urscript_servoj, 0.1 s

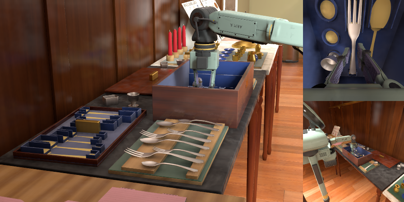R joints -85 100 82 105 78 95 62, 638 247 824, 0 0 -100, -100 -10 0, 22. Torso joints 543. Base. Camera 279 1524 1197, 37 -88 -28, -92 -38 -2
servoj([-1.4797, 1.7442, 1.4243, 1.8395, 1.3614, 1.6621, 1.0884])
rq_move(209)
set_torso([0.543])
set_base([0.000, 0.000, 0.0000])

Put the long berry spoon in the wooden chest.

servoj([-1.4773, 1.7652, 1.3994, 1.8286, 1.3357, 1.6817, 1.0895])
